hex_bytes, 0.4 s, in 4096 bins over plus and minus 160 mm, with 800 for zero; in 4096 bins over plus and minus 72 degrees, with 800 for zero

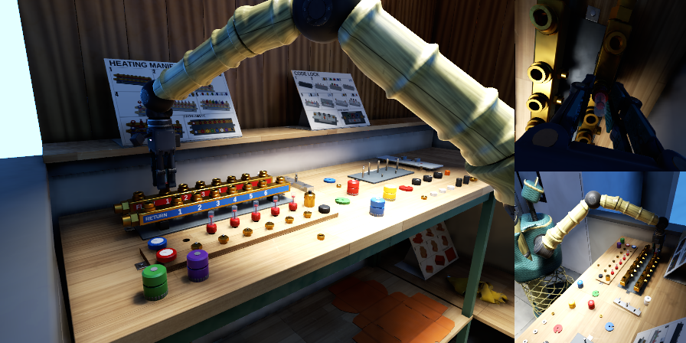R -264 234 824, 0 100 0, -57 0 82, 27. Base. Camera 1218, 0 25 97, 100 0 0

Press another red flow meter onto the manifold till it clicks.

8007FE7FA8008008009AA800800800
